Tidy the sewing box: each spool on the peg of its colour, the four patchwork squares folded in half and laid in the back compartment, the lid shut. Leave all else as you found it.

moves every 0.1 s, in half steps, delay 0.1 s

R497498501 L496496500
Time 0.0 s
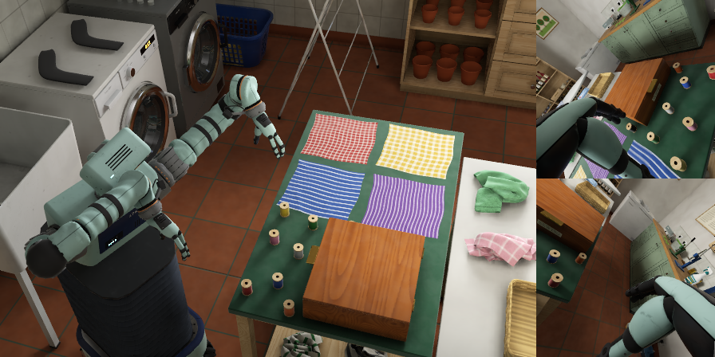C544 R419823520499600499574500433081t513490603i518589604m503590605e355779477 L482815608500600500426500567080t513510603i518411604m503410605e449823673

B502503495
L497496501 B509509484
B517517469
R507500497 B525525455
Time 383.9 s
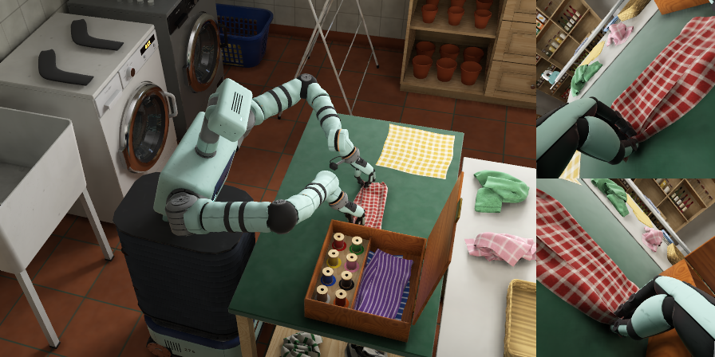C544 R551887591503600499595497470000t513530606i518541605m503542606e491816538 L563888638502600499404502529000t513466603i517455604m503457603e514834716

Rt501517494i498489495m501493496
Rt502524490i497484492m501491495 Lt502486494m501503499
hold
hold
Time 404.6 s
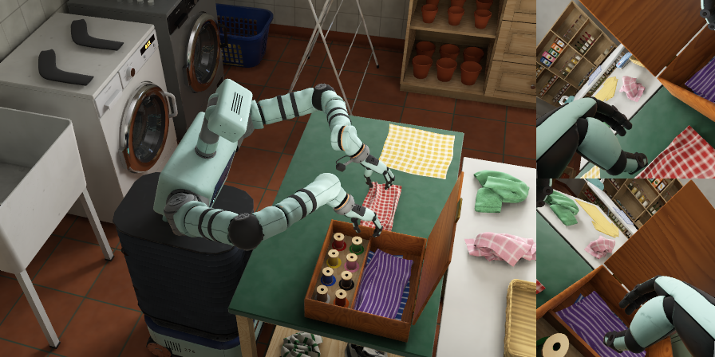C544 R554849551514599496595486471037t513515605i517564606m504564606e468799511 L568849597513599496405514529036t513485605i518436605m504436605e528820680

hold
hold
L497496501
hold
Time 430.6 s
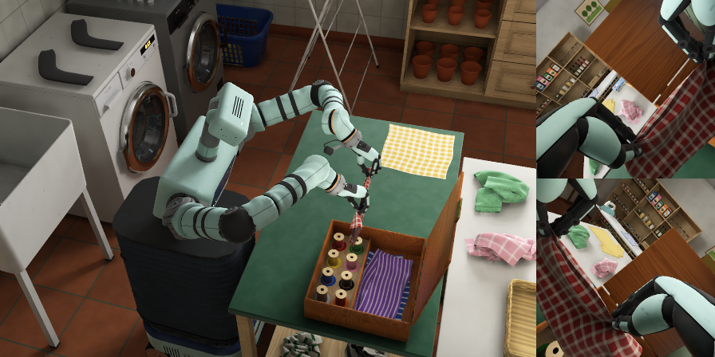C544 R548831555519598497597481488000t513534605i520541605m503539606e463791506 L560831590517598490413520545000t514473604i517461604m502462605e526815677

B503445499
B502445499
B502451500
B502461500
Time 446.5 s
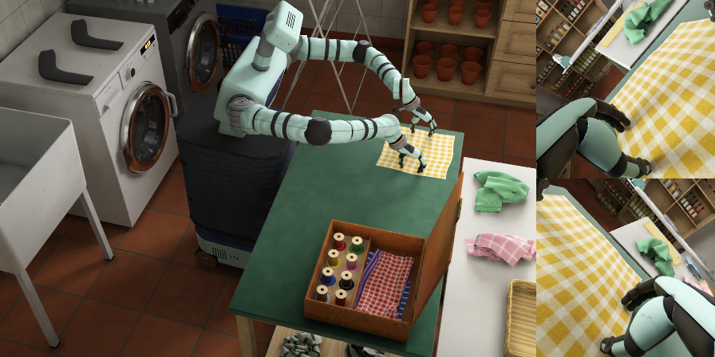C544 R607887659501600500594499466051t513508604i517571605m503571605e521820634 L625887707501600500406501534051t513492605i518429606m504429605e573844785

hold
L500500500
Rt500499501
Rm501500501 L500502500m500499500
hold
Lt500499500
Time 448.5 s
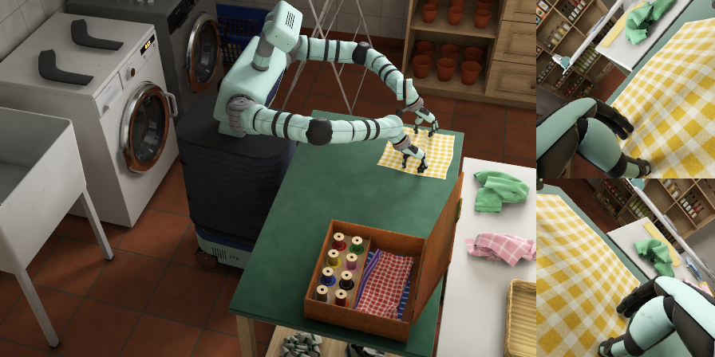C544 R611887658501600500594499466039t513504605i517554606m503558605e522822636 L628888706501600500406501534037t512492604i517442606m503443605e573844782

R503504499t500499500i500492499m500495500 Li500506500m500505500
R503506499m500495500 L503504499i500506500m500505500
R503506499i501498500m500495500 L503504499i500507499m500505500
R501504498t500499500m500495500 L503504499i500507499m500505500
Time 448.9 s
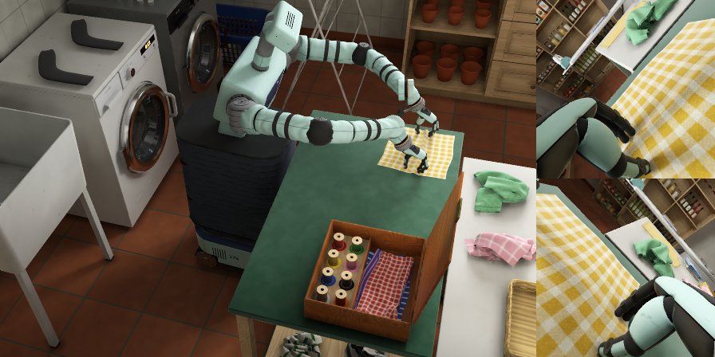C544 R612887657501600500594498466034t513503605i517548606m503552605e523823636 L630888705501600500406501534030t512492604i517448606m503449605e573844781

R501504498i500501500m500495500 L503504499i500502499m500505500
R503504499m500495500 L503504499m500505500
R503504499t500499500m500495500 L503504499m500505500
R503504499m500495500 L503502499t500495500m500501500
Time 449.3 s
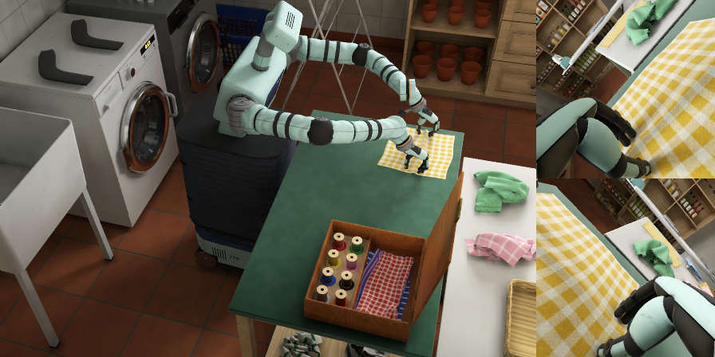C544 R613887657501600500594499466033t513502605i517547605m503547605e523823637 L631888705501600500406501534027t512493604i517451605m503455605e573844780

R503506499m500495500 L503504499t501488499i500504499m500501499
Rt500499500m500495500 L503502499t501480498i500509497m500503498
R500504500t500504500i500497499m500499499 Lt502475496i500512496m500505498
Rt501512500i500492497m501497498 L502504501t502478496i499510497m500506498
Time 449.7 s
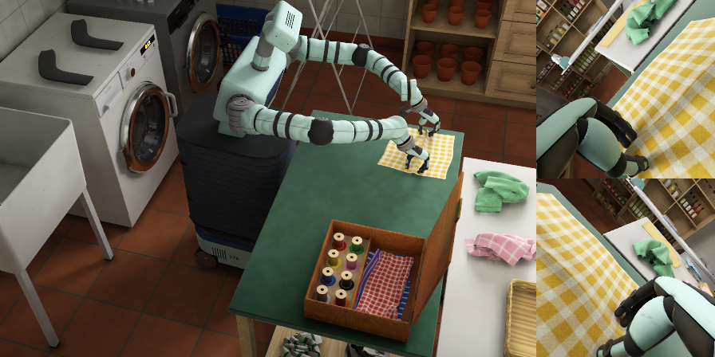C544 R614887657501600499594499466033t512500605i517548606m503543605e524824638 L631888704500600500406500534015t512485604i517457603m503458604e573844778

R497506501t501520499i499488495m501496497 Lt502483496i499508498m501506499
Rt501521499i499488495m501495498 Lt501488497i499506499m501505499
Rt501521498i499491497m500494498 Lt501491498i500507498m500505499
Rt502521497i500492498m500492499 Lt501491497i500508497m500505499
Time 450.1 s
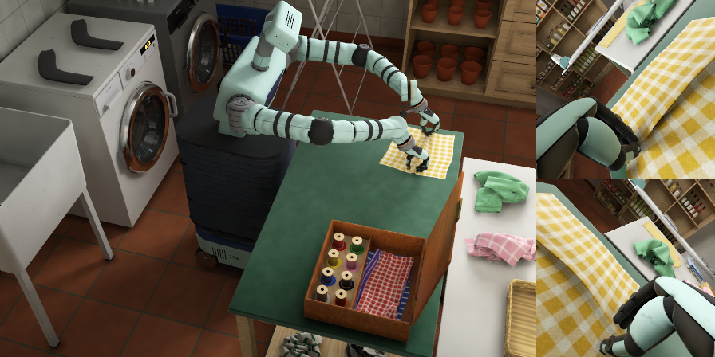C544 R614887657501600500594499466016t512509605i516535601m504538603e524824638 L632888705501600500406501534000t513470602i516463602m504464603e573845778

Rt502519497i500493498 Lt501490497i499508497
Rt502517497 Lt501489496i498508496
Rt501514497 Li499509496
Rt501515496m500499499 Lt502487496i498509495
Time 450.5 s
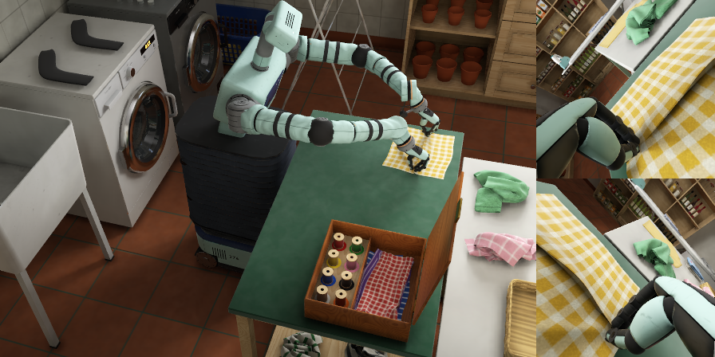C544 R614887657501600500594499466000t513519604i516530600m504533603e524824638 L632888705501600500406501534000t512470602i517465603m504467602e573845778

Rt501516496
Ri499497498
hold
Lm500502499
Lt503488496
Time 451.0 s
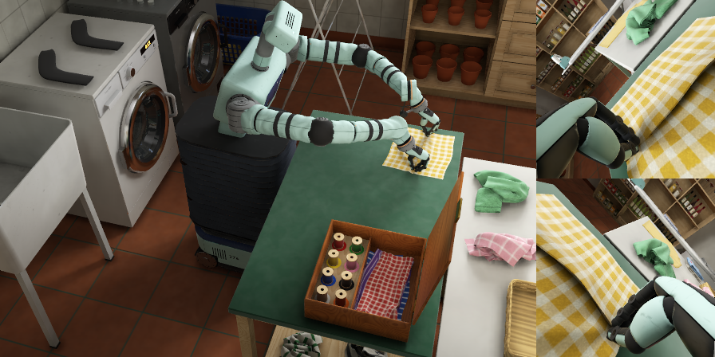C544 R614887657501600500594499466000t513520603i517531600m504533602e524824638 L632888705501600500406501534000t511469602i518465603m504466603e573845778

Ri499496498
hold
hold
Rt502515496
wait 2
R498498499t501515497i500498499m499500500 L500496500t503489496i498508496m500501499
R498494499500502500500t501512498i501507502m500506501 L500492500500502500500t502494499i499500499m500495501
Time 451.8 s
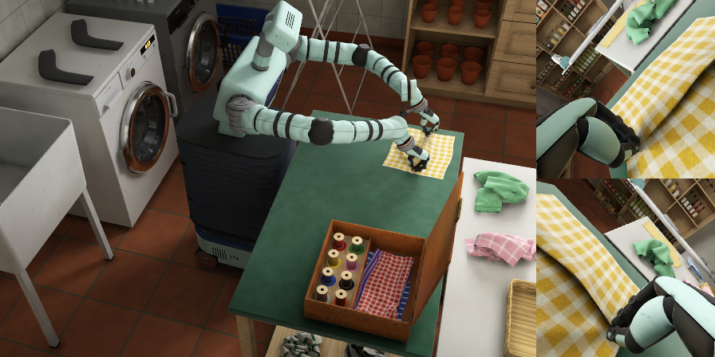C544 R614887657501600500594499466000t513520604i516530600m504533602e524824638 L632888705501600500406501534000t512469602i518464603m504467603e573845778

R498492499t500507500i501517504m499513502 L498488499t501501501i500490501m500489502
R497490501t500504501i501519504m500517503 L497486501t500504502i501487502m500488502
Rt500502501i501519503m500515502 L496488502m500490501
R495494501t500500501i500510501m500509501 Li500493501m499491501
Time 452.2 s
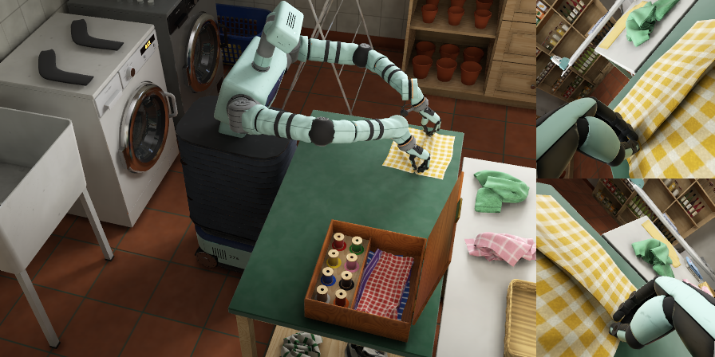C544 R614886657501600500594499465005t513527604i517544604m503544604e524823638 L632887704501600500406501535000t513469603i518456604m504458604e573844779

Ri500504500
Rm500501500
Ri500499500
hold
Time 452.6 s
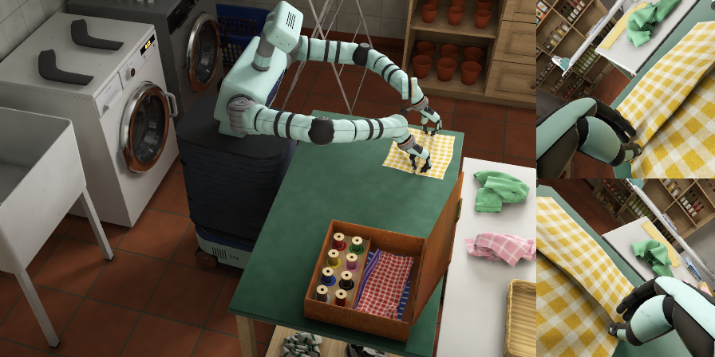C544 R614886657501600500594499465014t513526605i518553605m503553605e524823638 L632886704501600500406501535010t512472604i518449605m503449605e573843779

L497498501
L497500501
hold
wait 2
R496490502t500494500i500505500m500505500 L495488501t500505500i500495500m500495500
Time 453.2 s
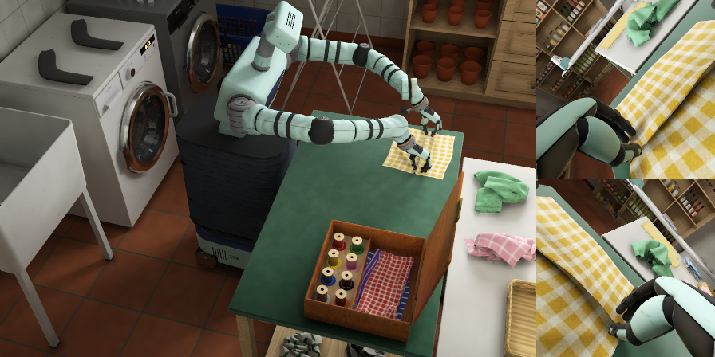C544 R614886657501600500594499465014t513526605i518553605m503553605e524823638 L632886704501600500406501535010t512472604i518449605m503449605e573844779

R495484501498498499500t500489500i500511500m500511500 L493480503500498500500t500511500i500489500m500489500
R495484501t500484500i500516500m500516500 L495482501t500516500i500484500m500484500
R495488501t500487500i500513500 L493486500t500515500i500485500m500486500
R495490501 L495488501m500491500
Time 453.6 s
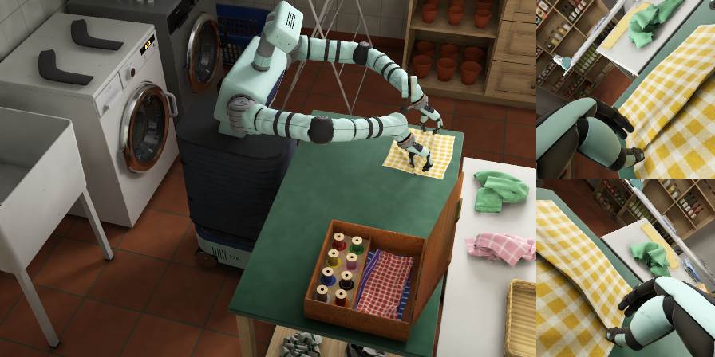C544 R614884657501600499594499466032t513517605i518562605m503562605e523821638 L631884705501600500406501534028t512481605i518440605m503439605e573842779

R495490501 L496490502
L495492501
R495494501
hold
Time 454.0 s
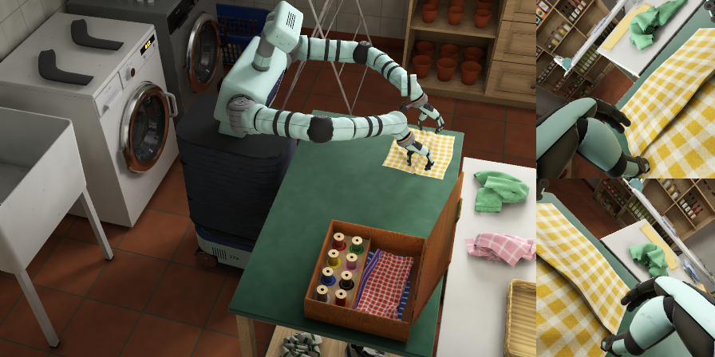C544 R613882657501600499594499466048t513509605i518569605m503570605e523820637 L631882705501600500406501534047t512491605i518430605m503431605e573842780

L497496501
R497498501
L497496501
R497498501 L497498501
R498506503502500501500 L497504501
R500514504 L500512500
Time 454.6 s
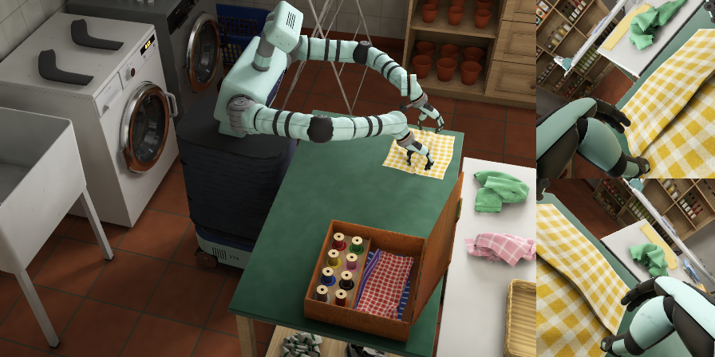C544 R613882657501600499594499466048t513509605i518570605m503570605e523820637 L631882705501600500406501534047t512491605i518430605m503431605e573842780

R500514504 L500516500500502500500
R499510502 L497514501
R497506501 L496508500
R497504501 L496504500
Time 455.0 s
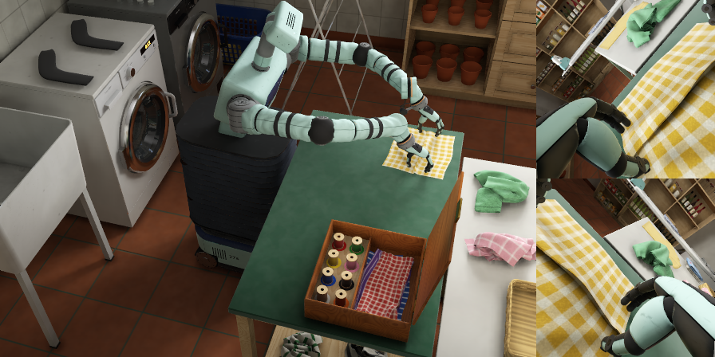C544 R614886658500600500594500466048t513509605i518570605m503570605e524822638 L631886705500600500406500535048t512491605i518430605m503431605e573844779

R496502500500502500500 L497502501
hold
hold
hold
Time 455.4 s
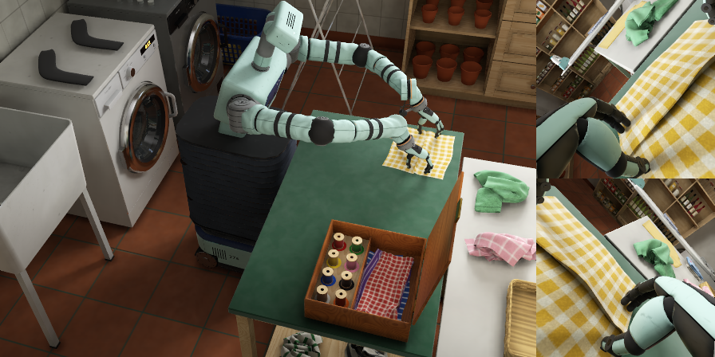C544 R614887658500600500594500465048t513509605i518570605m503570605e524823638 L631887705501600500406501535048t512491605i518430605m503431605e573844779

hold
hold
L497494501
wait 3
R497498501 L497498501
R497500501 L497500501
R497500501 L497502501
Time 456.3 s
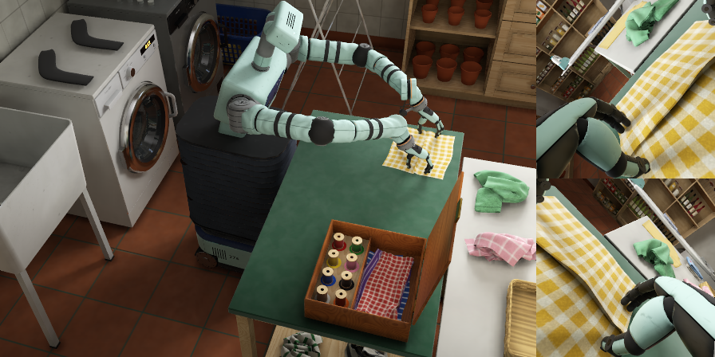C544 R614887658500600500594500465048t513509605i518570605m503570605e524823638 L631887705501600500406501535048t512491605i518430605m503431605e573844779

R497500501 L497502501
L497502501
R497502501 L497504501
hold
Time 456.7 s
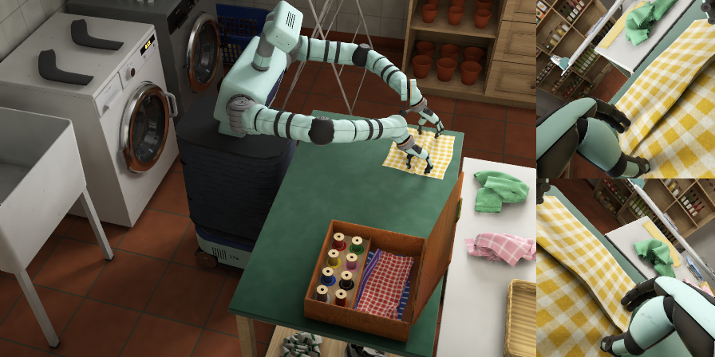C544 R614887658501600500594499465048t513509605i518570605m503570605e524823638 L631888705501600500406501535048t512491605i518430605m503430605e573845779

hold
R497502501t500494499i500505500m500506500 L497504501t501506500i500495500m500495500
R493502503t500486499i500511500m500513500 L493502503t501514500i500490500m500487500
R491500504t500483499i500511500m500516500 L491502504t501518499i500488500m501483500
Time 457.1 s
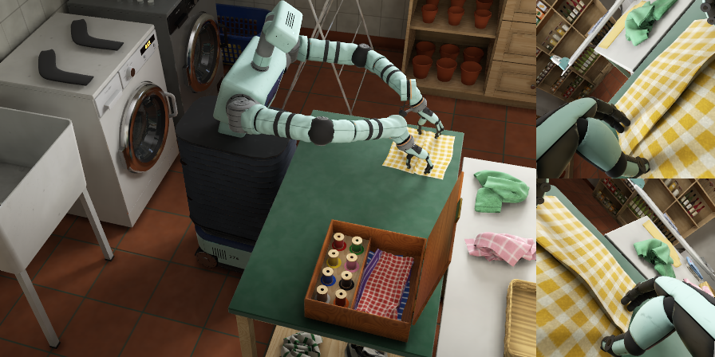C544 R613887658501600500594499465050t513509604i518572605m503571605e524823638 L631888705501600500406501535049t512491604i518428605m503429605e573845779

R492500502t500483499m500517500 L491502504t501519498m501484499
R493500500t500493499m500514499 L493502503t501514497m501487499
R492500502t500502500m500510499 L493502503t500504499
R492500502t500505501 L492502502t499496501
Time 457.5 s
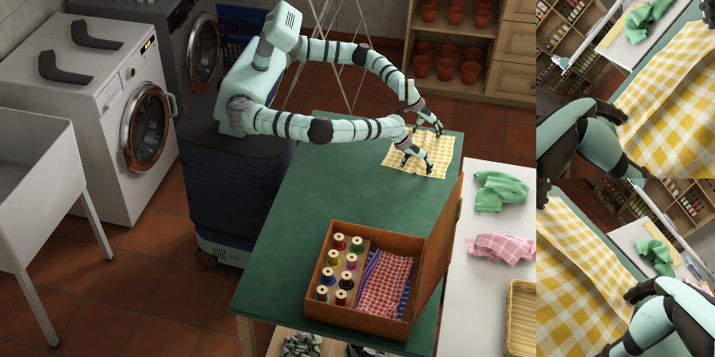C544 R612887658501600500594499465079t513492604i518581605m503586605e523823637 L629888705501600500406501535080t513510603i518418605m504414604e573845781

R492500502t500504501i500498500m500502500 L492502502t499493502m500496500
R493500503t500508502i500494501m500495501 L493500503t500491502i500503501m500502501
Rt500512502i500492501m500492501 L495502504t500487502i499506501m500507501
Rt500514501i500491501m500491501 L496502502t500482502i499511501m500510501
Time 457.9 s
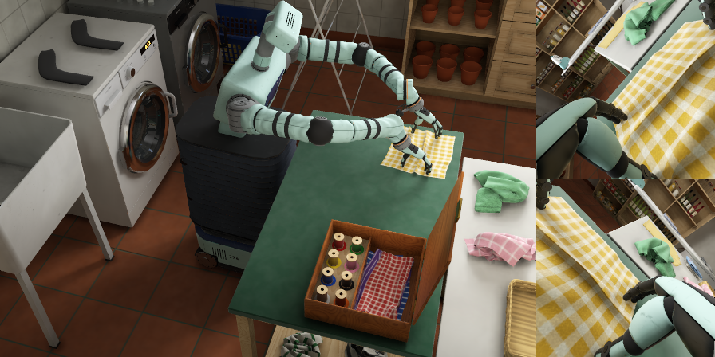C544 R611887659501600500594499465074t513497605i518579605m503588605e523822637 L628888706501600500406501535079t513506604i518417606m504411605e573845782

R497500501 Lt500478501i499513501m500511501
R497502501t500509500i500496500 Lt500483501
Rt500504500m500497500 Lt500490500i500504500
Rt500502500i500500499 Lt500496500i500500499
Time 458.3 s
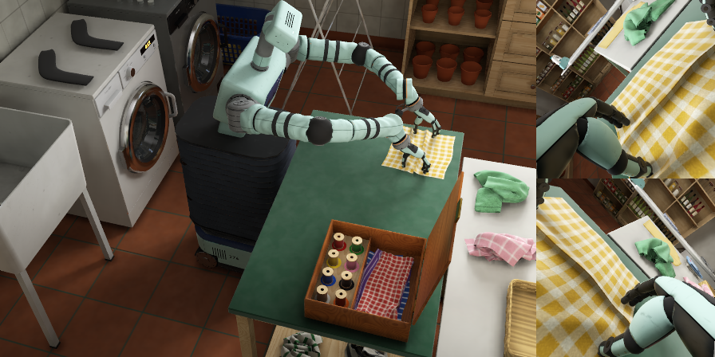C544 R610887659500600500594500465060t513504605i518572606m503581605e523822637 L628887706501600500406501535057t513494606i517428607m504421606e573845782

Rt500501500 Lt500499500i500498500m500501500
Rt500500499i500501500 Li500498500
R498500499 Lt500500499
R498498499 L499500502498498499500t500501499i501498499
R500496500501498498500m500497500 L499498502
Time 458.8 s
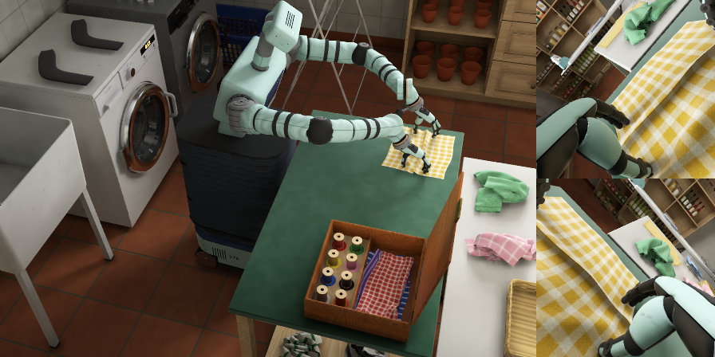C544 R610887659500600500594500465061t513503605i518573606m504581605e523822636 L628888706500600500406500535058t512495605i517426606m504421605e573845782

R497494501 L499496502
R497492501500500500500i500500499 Li500501500m499501500
Rm500498500 Lt500499500
Rt500494500i500508499m500502500
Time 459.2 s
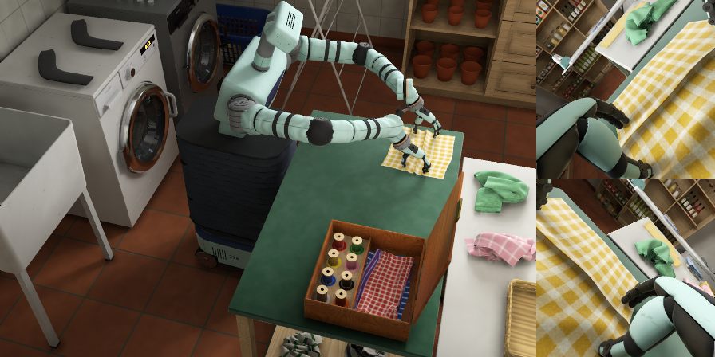C544 R611887659501600500594499466059t513504604i518573606m504578605e522821636 L628888706501600499406501534060t512496605i518425605m504422605e573845782

Rt500493500i500509500m500504500 Lm500501500
hold
Lt500505500i500495500m500499500
L497496501t500508500i500492500m500495500
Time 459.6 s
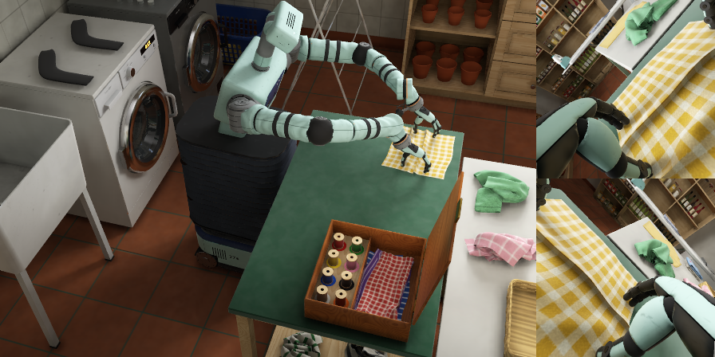C544 R611887659501600500594499466070t512498604i518581605m503581605e522821636 L628887706501600499406501534058t512495605i518426606m503423605e573845782

hold
R497496501t500507500i500493500m500494500 Lt500492500i500507500m500507500
R500496500t500512500i500488500m500488500 L500496500t500488500i500511500m500512500
R503496499t500513500i500487500m500488500 L504496498
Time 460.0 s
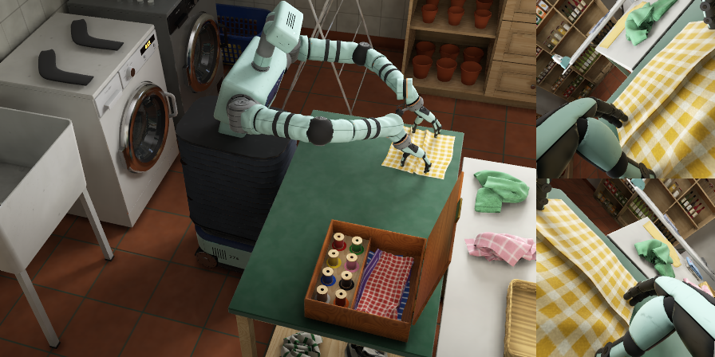C544 R611886659501600500594499466070t513498604i518580605m503581605e522821636 L628887706501600499406501534068t512501605i518420606m503420605e573845782

R503498499t500512500i500487500m500488500 Lt500490500i500509500m500511500
R504498500t500503500i500497500m500499500 L503498499t500492500i500509500m500505500
R504496500t501515498i500490499m500495499 L504498498t500497500i500504500m500505500
R503498499t500503500i500497500m500496500 L502496497t500497500i500504500m500503500
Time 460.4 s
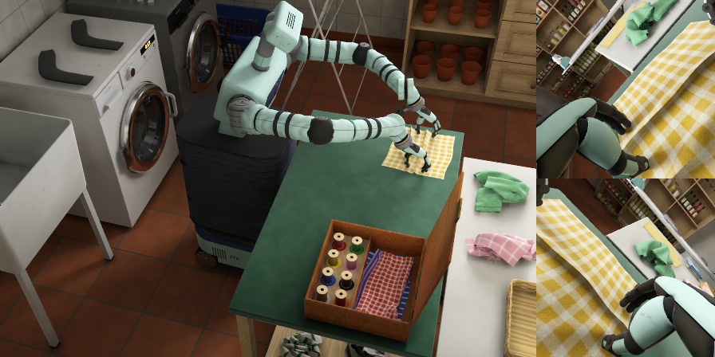C544 R612886659501600500594499466042t513512604i518565605m504567605e523822637 L629887705501600499406501534040t512487605i518434606m503435606e573845781

R502498501t500503500i500497500 L501496498i500504499
R502498501t500500501i500499500m500500501 L501498498t501489498i500510498m500504499
R501498498500500500500t501515497i500490498m500497499 Lt500499500i500502500m500501500
Rt499500500i500500501m500498500 L500498500i500498500
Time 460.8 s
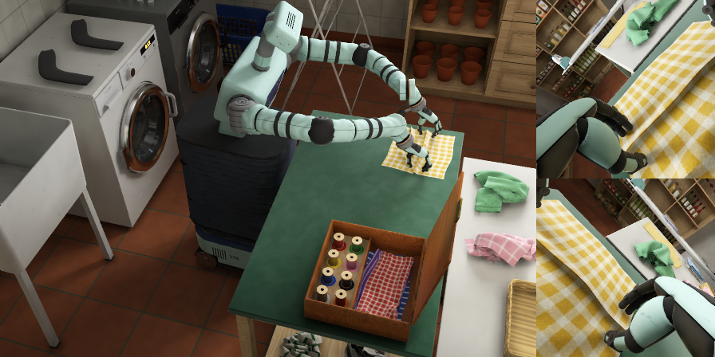C544 R613886659501600500594499466034t513516604i518562605m504564605e524822638 L630887705501600499406501534031t512483605i518440605m503438605e573845780

R497498501t500497500i500503501 L499500502t500504500
R497500501 L497500501
R497502501 L497500501t500501500
L497502501
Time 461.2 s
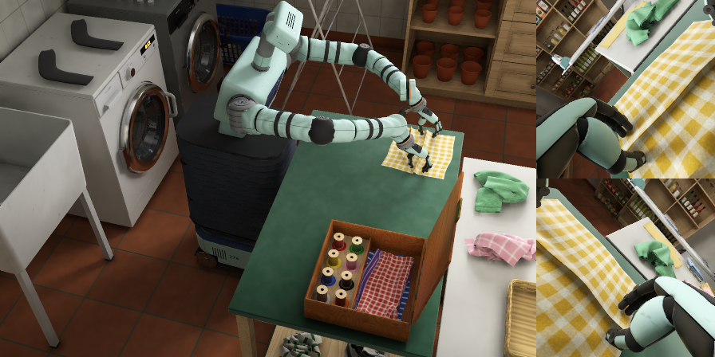C544 R614887658501600500594499466031t513518604i518561606m504562605e524823638 L631888704501600499406501534031t513483604i518439605m504438605e573845780

Lm500499500
hold
hold
Lt500502500
hold
R497500498
Ri500500499 Lt500502501
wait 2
R497500501t499500500 Lm500499501
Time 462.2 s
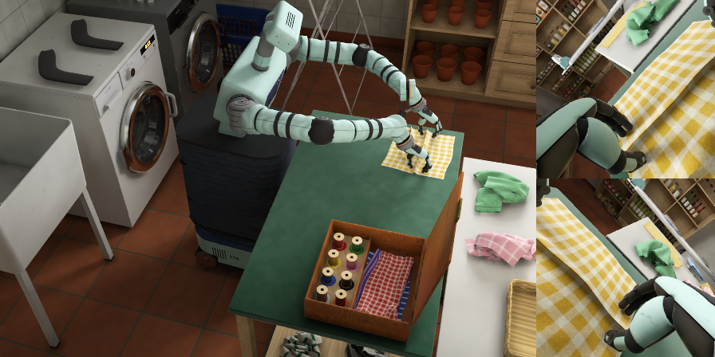C544 R613887658501600500594499466033t513517604i518562605m504562605e524823638 L631888704501600499406501534032t513483605i518438605m503438605e573845779

Rt499502500i500499500m500498500 Lt500498500i500502500m500502500
Rt499504500i500497500m500495500 L497502501500500500500t500495500i500504500m500505500
Lm500505500
Rt500504500i500497501 Lt500495500i500504500m500505500
Rt500504500i500497501m500495500 Lt501494500i500504501m500505500
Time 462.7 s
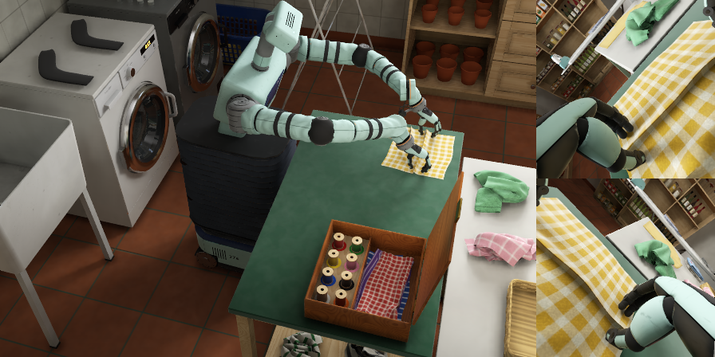C544 R613887658501600500594499466028t513519604i518560605m504559605e524823638 L630888704500600499406501534027t512481605i518442605m503442605e573845779

Rt500504500i500496500m500495500 Lt501494500m500505500
Rt500504500i500494500m500495500 Lt501495499i500505500m500505500
Rt500504500i500494500m500495500 Lt501498500i500507500m500505500
Rt500505500i500495500m500495500 Lt501498499i500507499m500505500
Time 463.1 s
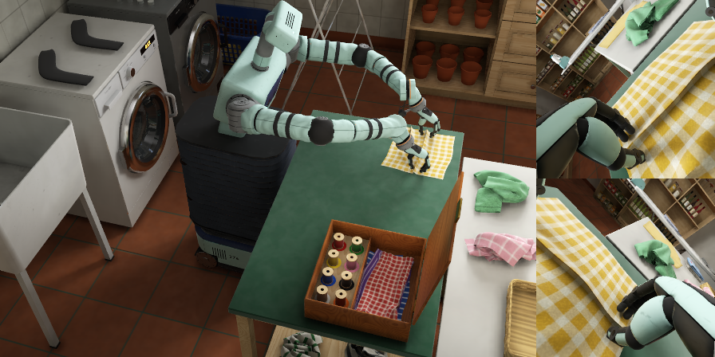C544 R613887658501600500594499466021t513522605i518555605m504555605e524823638 L630887704500600499406500534021t512480605i518446606m503447605e573845779

Ri500494500m500495500 Li500506500m500506500
Rt500505500i500493500m500495500 Li500506500m500506500
Rt500505500i500493499m500495500 Li500505500m500502500
Rt500505500i500498499m500495500 Lt500499500i500507499m500500499
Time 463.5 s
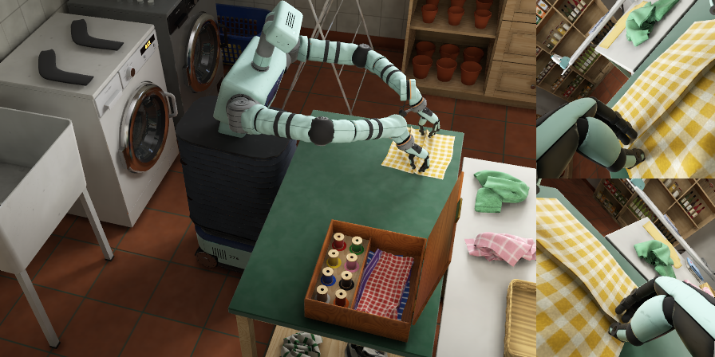C544 R614887658501600500594499466011t513527605i518552607m504549605e524823638 L631887704501600499406501534014t513479604i518454606m503452606e573845779

Rt500505500m500495500 L496502502i500507498
Rt500505500m500494500
Rt500505500m500494500 Lt500495499i499502499m500502500
Rt500505500m500499499 Lt501488497i499504498m500504499
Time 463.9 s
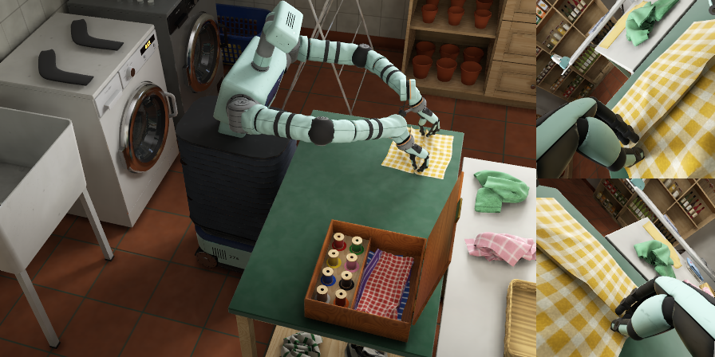C544 R614887658501600500594499466003t513533605i518551606m504545606e524823638 L631888704501600499406501534009t513478604i518461604m503451605e573845779

Rt500506500i500499500 Lt501482495i499508496m500506498
Rt500507500 Lt501482495i499509496m500506498
Rt500507498i500497499m500497499 Lt501484495i499510496
Rt501512495i499491497m500492497 Lm500503499
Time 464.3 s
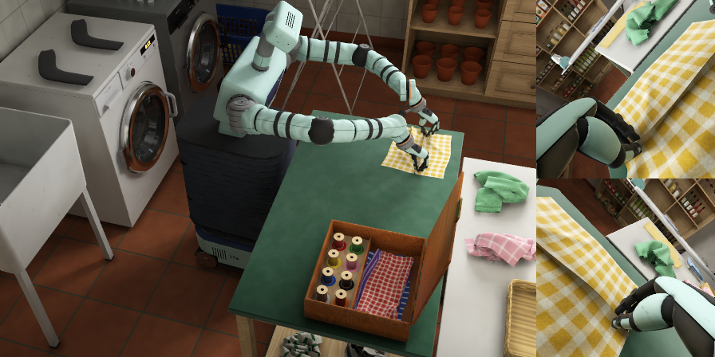C544 R613887659501600500594499466000t513536605i518550606m503546606e524823638 L630888705501600499406501534000t513471603i519461604m503457603e573845779

Rt502519492i499487495m501489496 Lt502485494i498512494m500503499
Rt502522491i499487495m501489496 Lt503484494i500513494
Lm501503499
Lt503484494
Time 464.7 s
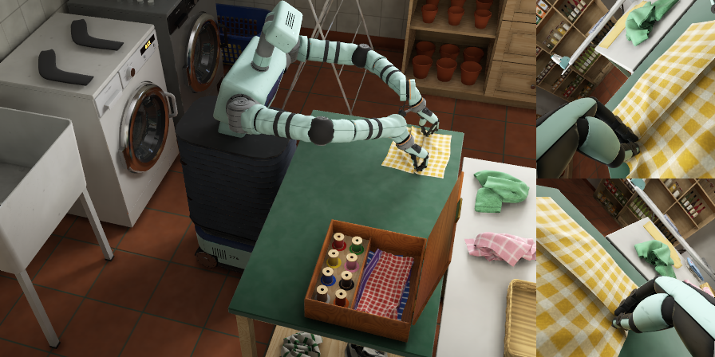C544 R613887659501600500594499466000t513536605i518547605m504543606e524823638 L630888705501600499406501534000t512470603i517461604m503459603e573845779

Lt503483494m500504499
hold
Lm500504499
Lt502483494
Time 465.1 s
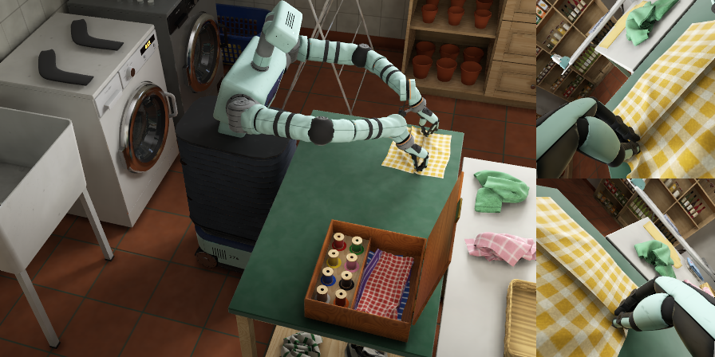C544 R613887659501600500594499466000t513536605i518547605m504543606e524823638 L630888705501600499406501534000t512470604i519462604m504460604e573845779

hold
Lt502482494
Lm500504498
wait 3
Lt503482493
hold
hold
R498500499 L500496500
R498496499 L500492500
R500492500 L499488502m501504498
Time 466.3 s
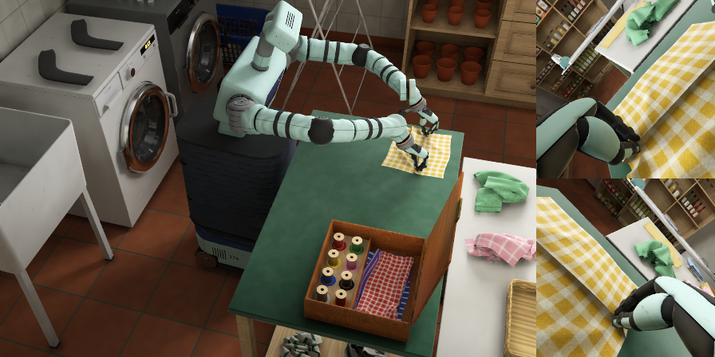C544 R613887658501600500594500466000t513537605i518547605m504543606e524823638 L631887704500600499406501534000t512469604i519462604m503461604e573845779

R497486501 L497484501
R496482500500500500500 L496482500
R496480500 L495480501
R497478501 L496478502
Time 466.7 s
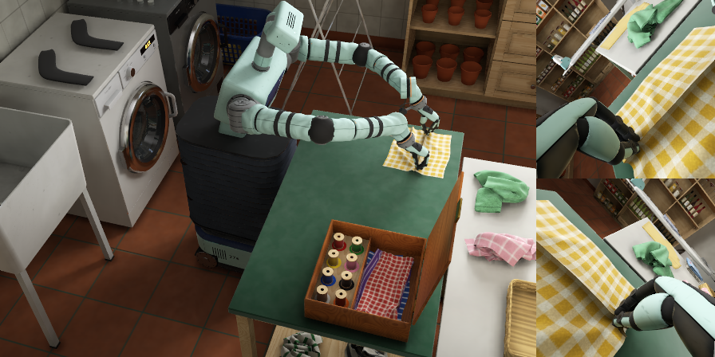C544 R614884658500600500594500465000t513537605i518547605m504542606e524822638 L631885704501600499406501534000t512469604i519462604m504460604e573844780

R497478501 L497478501
R497478501 L497478501
R497478501 L497478501
R497484501 L497484501
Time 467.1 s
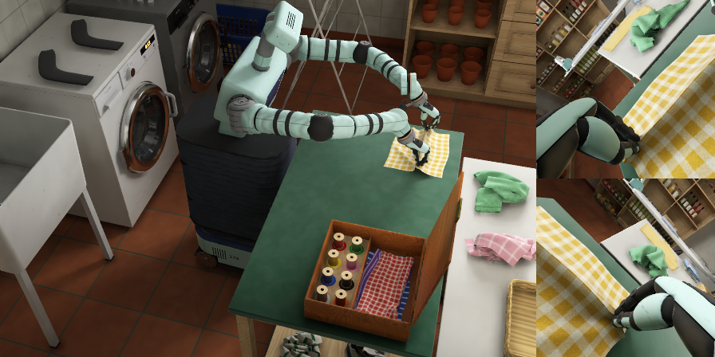C544 R614880658500600500594500465000t513537605i518547605m504542606e523819638 L631880705501600499406501534000t512469604i519462604m504460604e573842780

hold
hold
hold
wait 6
R495482501 L497480501
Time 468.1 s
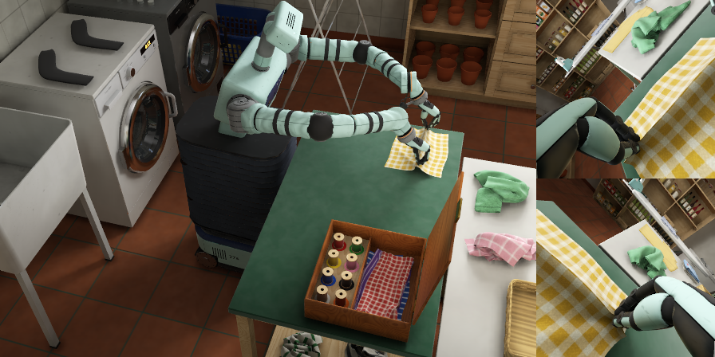C544 R614879658500600500594500466000t513537605i518547605m504542606e523818638 L631879705501600499406501534000t512469604i519462604m504460604e573841780

R493464500 L496464500
R493456500499500497500 L495456501501500498500
R492454502 L493454503
R489454503498500499500 L492452502499500497500
